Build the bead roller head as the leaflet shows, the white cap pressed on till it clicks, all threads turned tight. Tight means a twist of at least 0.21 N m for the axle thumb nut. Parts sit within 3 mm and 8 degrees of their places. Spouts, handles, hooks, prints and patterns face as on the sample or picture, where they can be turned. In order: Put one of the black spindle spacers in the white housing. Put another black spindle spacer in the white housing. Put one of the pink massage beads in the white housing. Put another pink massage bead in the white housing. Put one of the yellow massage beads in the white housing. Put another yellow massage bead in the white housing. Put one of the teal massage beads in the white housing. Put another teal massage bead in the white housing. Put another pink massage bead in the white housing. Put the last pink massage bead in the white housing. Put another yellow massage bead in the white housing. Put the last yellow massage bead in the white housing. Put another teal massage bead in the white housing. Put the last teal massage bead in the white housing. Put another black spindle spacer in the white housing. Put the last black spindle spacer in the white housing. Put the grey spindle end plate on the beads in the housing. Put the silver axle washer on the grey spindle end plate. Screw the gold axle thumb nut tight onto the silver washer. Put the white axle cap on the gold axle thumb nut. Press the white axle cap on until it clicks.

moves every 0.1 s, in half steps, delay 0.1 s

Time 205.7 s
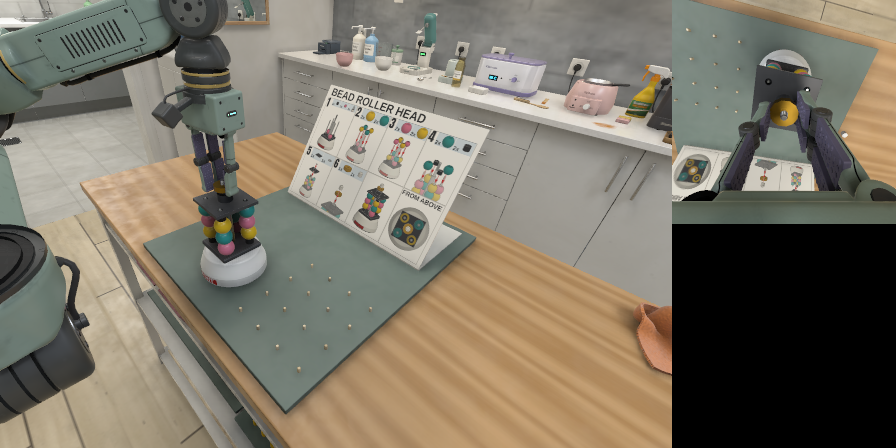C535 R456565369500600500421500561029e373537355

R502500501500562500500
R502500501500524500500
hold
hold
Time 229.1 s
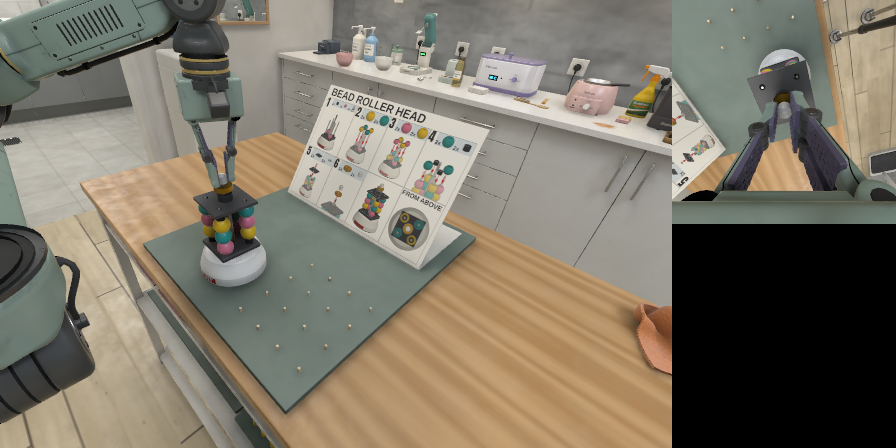C535 R456561369500600500411500455014e374535354

R500500500500500500511
hold
hold
hold
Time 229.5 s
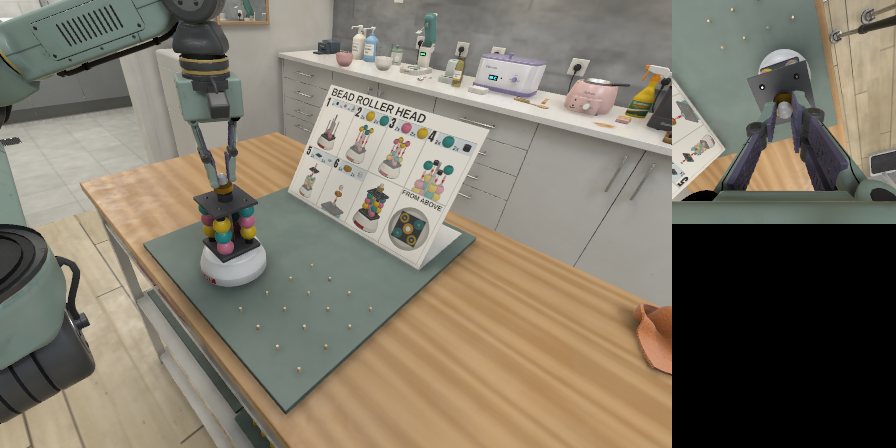C535 R456561369500600500411500455020e374535354

R500498500
R500492500
R500482500
R500480500
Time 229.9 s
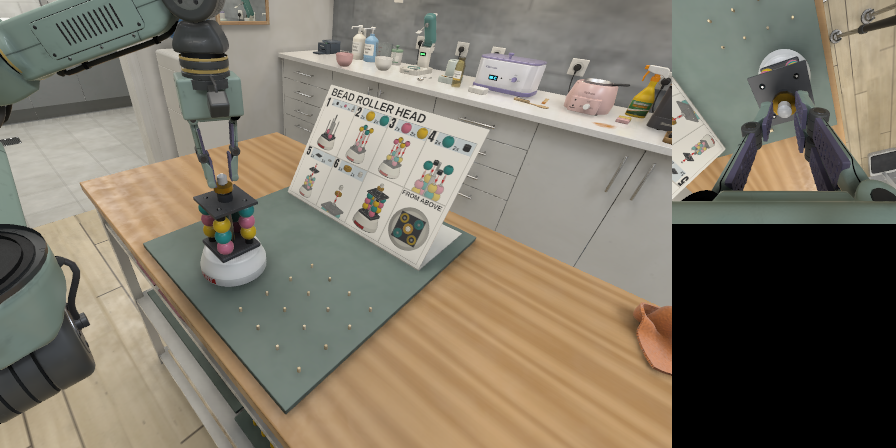C535 R456560369500600500411500455025e374535354

R500482500
R500490500
hold
hold
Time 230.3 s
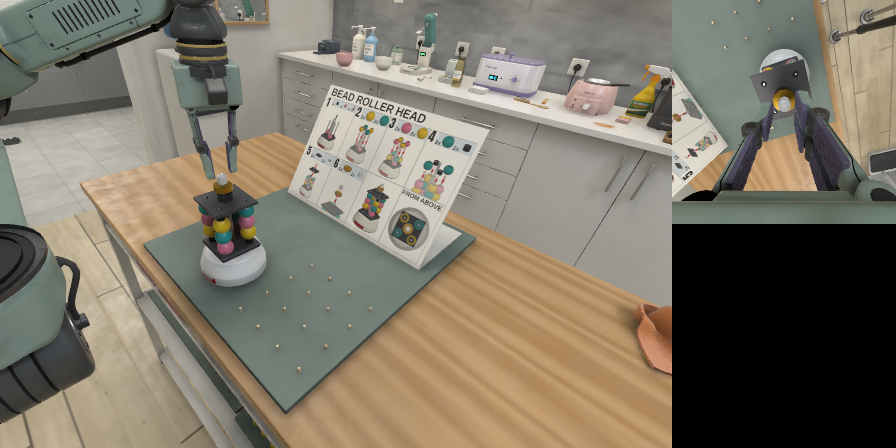C535 R456557369500600500411500455025e375533354

R500500500500500500475
hold
hold
hold
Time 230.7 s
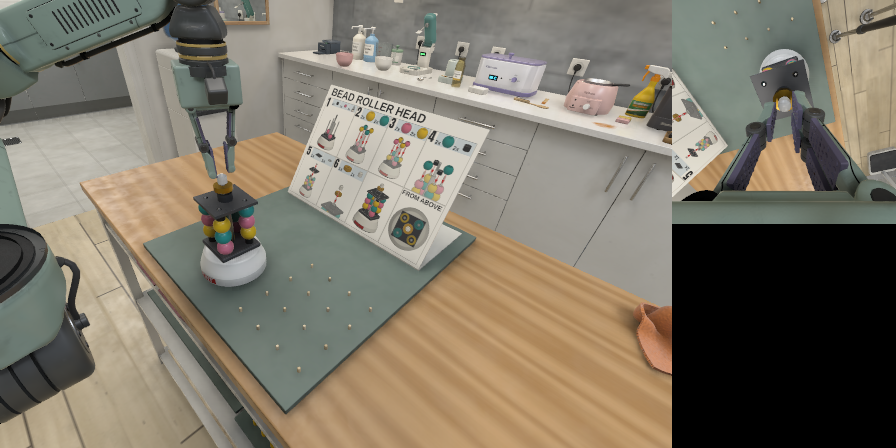C535 R456557369500600500410500455014e375533354

hold
hold
hold
R497502498
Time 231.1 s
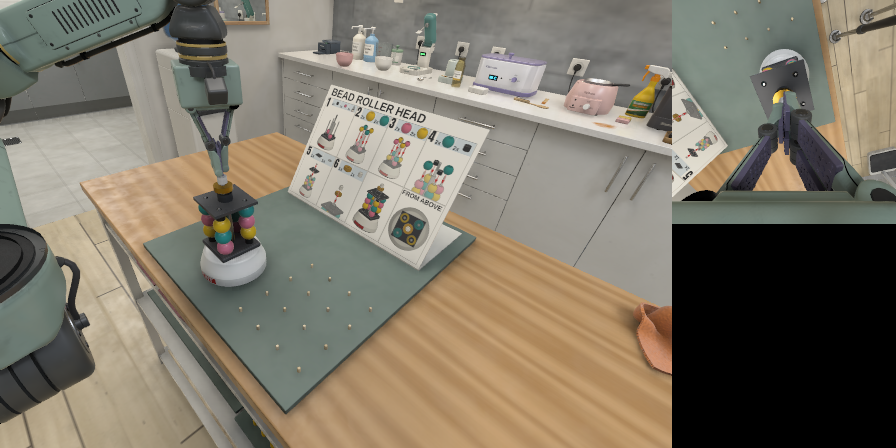C535 R456557369500600500410500455000e375533354

R495504497
R495508497
R495510497
R497512498
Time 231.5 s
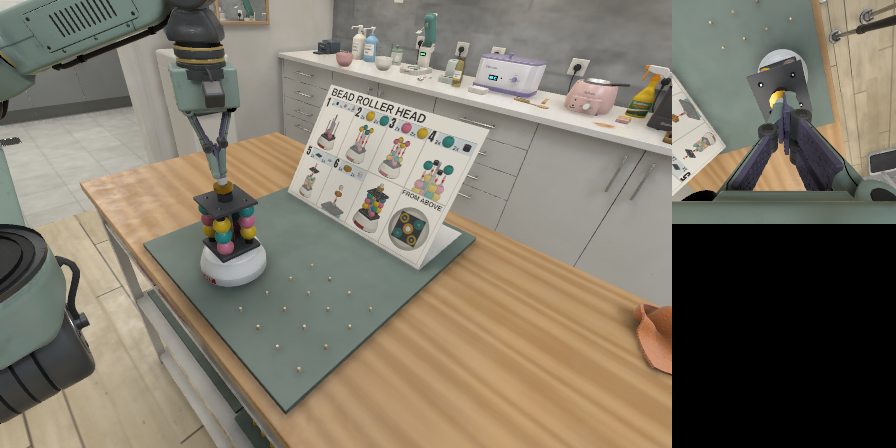C535 R455558369500600500411500455000e374534353

R500512500
R502516501
R502522501
R502528501
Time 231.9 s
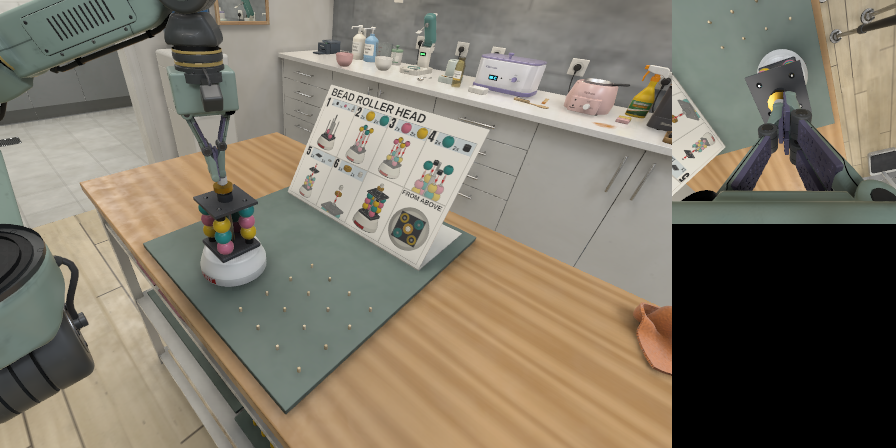C535 R454559368501600500411501455000e373534353

R501530503
R501532503
R501528503
R501518503
R502504501
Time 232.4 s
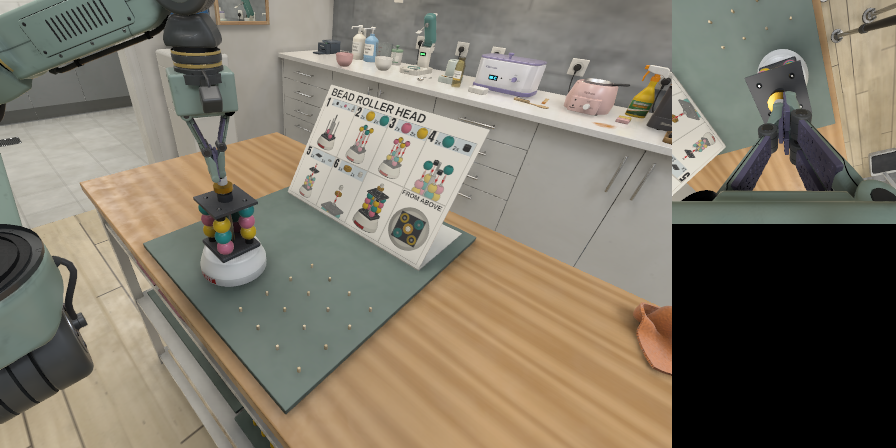C535 R454559368501600501411501455000e373535353

R502488501
R500472500e507480492
R500464500
R500472500
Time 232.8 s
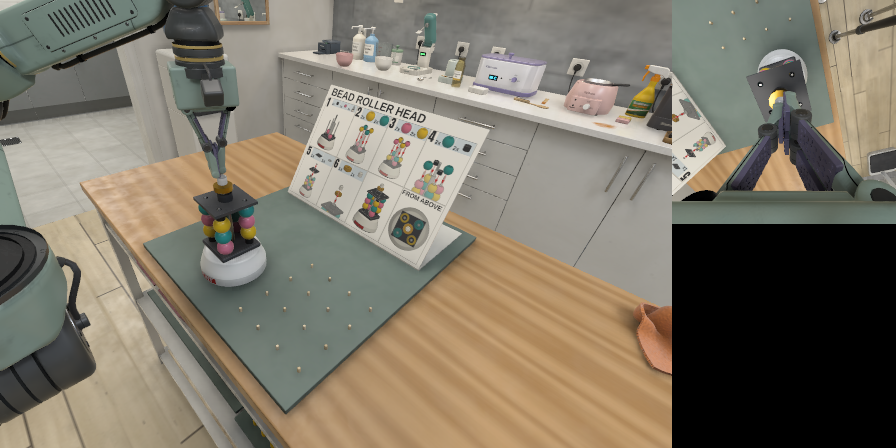C535 R455556369500600500411500455000e374533353

R500486500
R500496500
hold
hold
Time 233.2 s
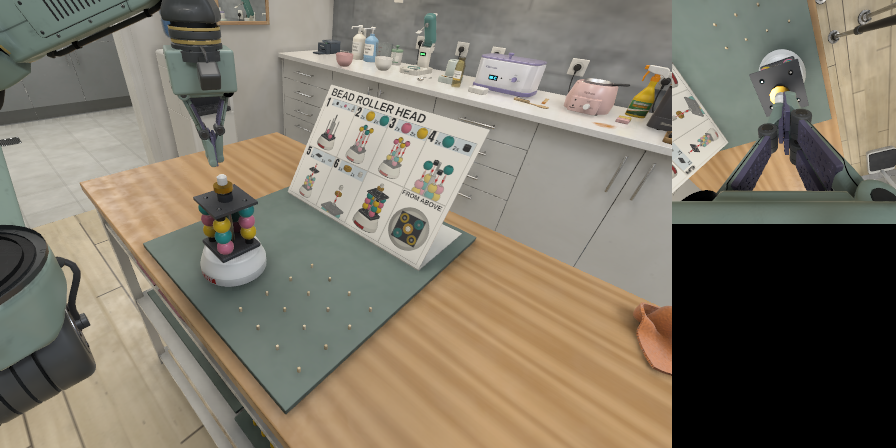C535 R454552368500600500410500455000e375531352

R486500501500500500540
R468500502500500500540
R452500502500500500540
R441500502500500500540e456518472
